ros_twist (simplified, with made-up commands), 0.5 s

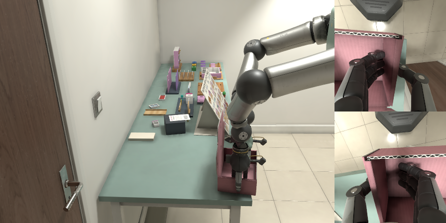R 422 -94 22, 1 -7 -100, 0 100 -7, 39, tips 0 -30 145, 23 27 146, 0 27 146, -23 26 146. L 433 111 35, 0 7 -100, 2 100 7, 17, tips 0 15 143, 23 -20 146, 0 -20 146, -23 -20 146. Base. Camera 429 1162 814, 24 -89 -40, -97 -24 -5

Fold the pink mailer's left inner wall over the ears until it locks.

right_twist: {linear: {x: 0.000, y: 0.001, z: 0.000}, angular: {x: 0.00, y: 0.00, z: 0.00}}
right_gripper: {position: 0.039}
right_thumb: {thumb_x: 0.000, thumb_y: 0.000, thumb_z: 0.000}
right_index: {index_x: 0.000, index_y: 0.000, index_z: 0.000}
right_middle: {middle_x: 0.000, middle_y: 0.000, middle_z: 0.000}
right_ring: {ring_x: 0.000, ring_y: 0.000, ring_z: 0.000}
left_twist: {linear: {x: -0.003, y: 0.002, z: 0.010}, angular: {x: -0.30, y: 0.01, z: 0.00}}
left_gripper: {position: 0.000}
left_thumb: {thumb_x: 0.000, thumb_y: -0.003, thumb_z: -0.001}
left_index: {index_x: 0.000, index_y: 0.009, index_z: -0.001}
left_middle: {middle_x: 0.000, middle_y: 0.009, middle_z: -0.001}
left_ring: {ring_x: 0.000, ring_y: 0.006, ring_z: -0.002}
cmd_vel: {linear: {x: 0.000, y: 0.000}, angular: {z: 0.000}}
